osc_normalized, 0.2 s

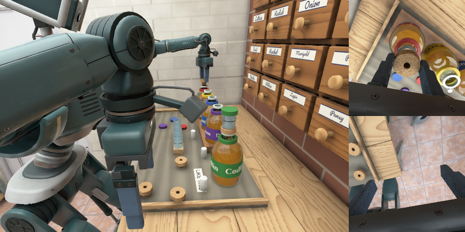R 310 -318 234, 0 0 -100, 0 -100 0, 110. L 530 500 231, 0 1 -100, 35 -94 -1, 42. Base. Camera 371 -546 443, -2 93 -38, 100 0 -5

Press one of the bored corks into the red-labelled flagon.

[0.000, 0.000, 0.000, 0.000, 0.000, 0.000, -1.00, 0.003, -0.002, -0.073, 0.000, 0.000, 0.000, 0.41, 0.000, 0.000, 0.000]
